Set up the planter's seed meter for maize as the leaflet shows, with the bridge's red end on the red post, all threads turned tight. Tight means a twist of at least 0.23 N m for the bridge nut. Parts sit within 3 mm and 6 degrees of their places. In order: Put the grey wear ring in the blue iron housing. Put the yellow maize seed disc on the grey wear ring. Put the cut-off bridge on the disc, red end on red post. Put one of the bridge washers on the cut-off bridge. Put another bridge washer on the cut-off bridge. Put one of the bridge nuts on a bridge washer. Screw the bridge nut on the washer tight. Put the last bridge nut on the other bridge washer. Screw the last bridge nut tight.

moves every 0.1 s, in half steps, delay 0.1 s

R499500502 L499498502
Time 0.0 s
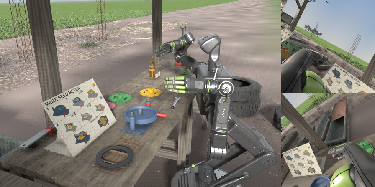C521 R531581662457539418414509550096t515488623i521606624m504606625r487607622l472604602e570606749 L530588524423522559563539568096t515512623i521394624m504394625r487393622l472396602e580663503

hold
Li501500500r500511501l500502501
Li502500500m501500500r500542494l502524507
Li502500500m502500500r502563467l506554496
Lr503549448l507560468
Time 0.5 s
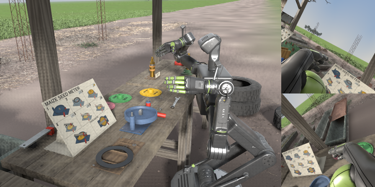C521 R531581662457539418414509550096t515488623i521606624m504606625r487607622l472604602e570606749 L530588524423522559563539568096t515512623i523395624m505394625r487425619l473412608e580663503

Ll505537455
Lr501503481l501510466
Ll500500486
Lr500500498l500498495
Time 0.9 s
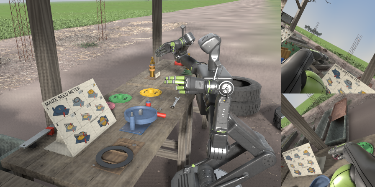C521 R531581662457539418414509550096t515488623i521606624m504606625r487607622l472604602e570606749 L530588524423521559563539568096t515512623i523394624m506394625r490460571l479462564e580663503

R498500499 Lr500499496l500499497
R499500496497498497500
R504504487492494493500e502500501 Lr500500498
R508508477487488487500e504500501 Lr500500499
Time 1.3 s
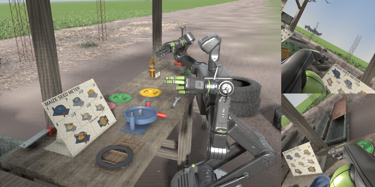C521 R531581661458538417413511549096t515488623i521606624m504606625r487607622l472604602e569606749 L530588524423521559563539568096t515512623i523394624m506394625r490460567l478461560e580663503

R513510468483484482500e502500501
R518510460479480476500e504498501
R524510453472478470500e506498502 L497500501
R530506449466478463500e506496502
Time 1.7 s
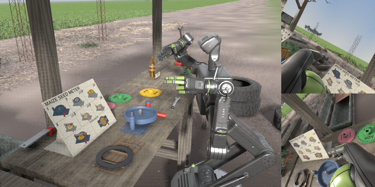C521 R536583653475531408411531535096t515488623i521606624m504606625r487607622l472604602e570606749 L530588524423522559563539568096t515512623i523394624m506394625r490460566l478461560e580663503

R534500448460476455500e506498502
R538492450455476447500e506498502
R539482452449478438500e506498502
R536472457443480430500e508500503
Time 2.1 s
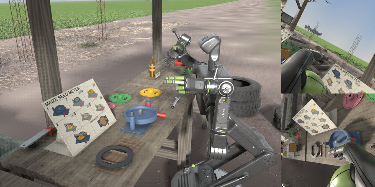C521 R545582641497505400426567505096t515488623i521606624m504606625r487607622l472604602e571605750 L530588524423521559563539568096t515512623i523394624m506394625r490460566l478461560e580663503

R527460465440482423500e509502505
R515446473436486415500e508498503
R498436487434490408500e506500502
R477432501430494402500e508502503
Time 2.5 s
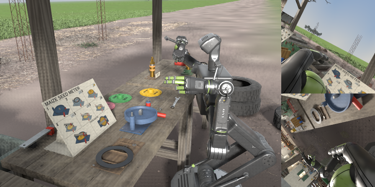C521 R550570634497460408477589461096t515488623i521606624m504606625r487607622l472604602e572604750 L530588524423521559563539568096t515512623i523394624m506394625r490460566l478461560e580663503

R451432513429498398500e508500503
R427440528428500395500e509500503
R406454542426506393500
R387474555427510391500
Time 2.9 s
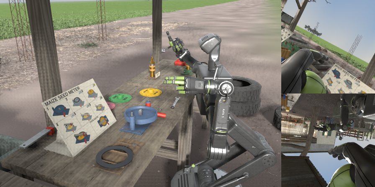C521 R536556638454436439535550421096t515488623i521606624m504606625r487607622l472604602e574604751 L530588524423521559563539568096t515512623i523394624m506394625r490460566l478461560e580663503

R376496568425514392500
R371524577426520395500
R374550584429524398500
R386574588433528404500
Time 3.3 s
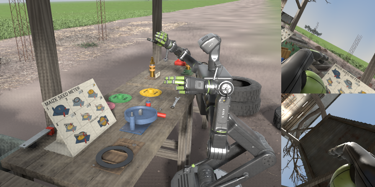C521 R508559654407471476533469411096t515488623i521606624m504606625r487607622l472604602e576604751 L530588524423522559563539568096t515512623i523394624m506394625r490460566l478461560e580663503

R400594589436532409500e508502503
R418608586438536416500e508500503
R438616583444538422500e509498503
R459616577452540429500e507502504
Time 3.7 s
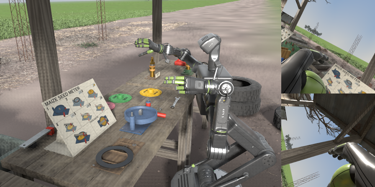C521 R488582674405531500476427436096t515488623i521606624m504606625r487607622l472604602e578605752 L530588524423522559563539568096t515512623i523394624m506394625r490460566l478461560e580663503

R476612570459538435500e506500502
R490606562462536443500e506496500
R501592553470534452500
R511580544476532458500
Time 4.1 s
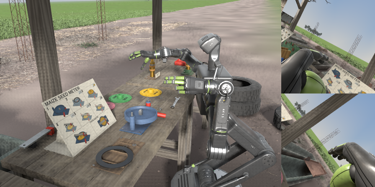C521 R484608689430571507430434472096t515488623i521606624m504606625r487607622l472604602e579605753 L530588524423522559563539568096t515512623i523394624m506394625r490460566l478461560e580663503

R514564534482526465500
R513550525486520472500
R509534518491514482500e503494499
R505518510495508490500
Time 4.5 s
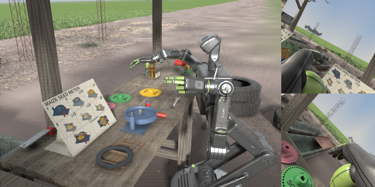C521 R488622695451587507413451494096t515488623i521606624m504606625r487607622l472604602e580606753 L530588524423522559563539568096t515512623i523394624m506394625r490460566l478461560e580663503

R503506505
hold
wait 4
Rr500499500
Ri501500500m501500500r500482501l500495503
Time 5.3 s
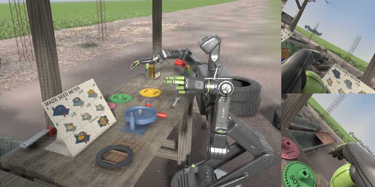C521 R488623696453588507412454497096t515488623i521606624m504606625r487607622l472604602e580605753 L530588524423522559563539568096t515512623i523394624m506394625r490460566l478461560e580663503

Ri502500500r501452490l503467506
Ri502500500m502500500r502438461l507440489
Rr502458450l507444459
Rr501484463l502473455
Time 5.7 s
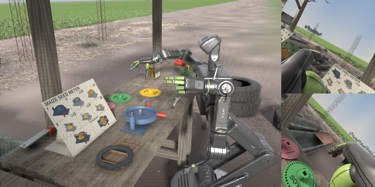C521 R488623696453588507412454497096t515488623i523605624m506606625r489546596l477553600e580605753 L530588524423522559563539568096t515512623i523394624m506394625r490460566l478461560e580663503

Rr501498482l501495474
Rl500501493
Rr500501496l501500498
Rr500500498l501500498 Le522500497
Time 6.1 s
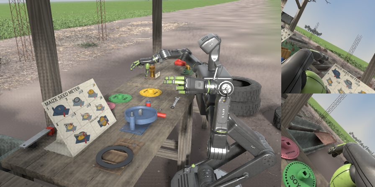C521 R488623696453588507412453497096t515488623i523606624m506606625r490540568l478538563e580605753 L530588524423522559563539568096t515512623i523394624m506394625r490460566l478461560e580663503

Rr500500498l501500498 Le546500494
Rr500500499l500500498 Le557498494
Le558496496
L499496502e558492496
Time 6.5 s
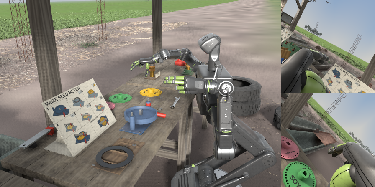C521 R488623696453588507412453497096t515488623i523606624m506606625r490540566l479538561e580605753 L530588524423522559563539568096t515512623i523394624m506394625r490460566l478461560e587663502

Rl500501499 Le558490496
Le558490498
Le557488500
L499498502e556484502
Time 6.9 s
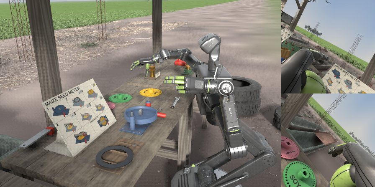C521 R489624696453588507412454497096t515488623i523606624m506606625r490540566l479539560e580605753 L530588524422522559563538568096t515512623i523394624m506394625r490460566l478461560e600661501

Le556482502
Le556480504
L497498501e558476505
L497498501e559472507
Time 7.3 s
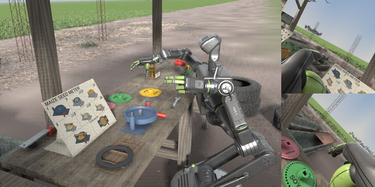C521 R489623696453588507412453497096t515488623i523606624m506606625r490540566l479539560e580605753 L530588524422521559563538568096t515512623i523394624m506394625r490460566l478461560e612657501

Le556470508
Le556468510
L497498503e555464512
L497498501498500499500e554460514
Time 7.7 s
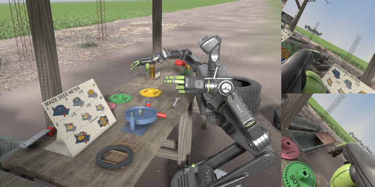C521 R489623696453588507412453497096t515488623i523606624m506606625r490540566l479539560e580605753 L530588524422521559563538568096t515512623i523394624m506394625r490460566l478461560e625651503

Le552458515
L497500501e544462515
Le525478508
L497498501
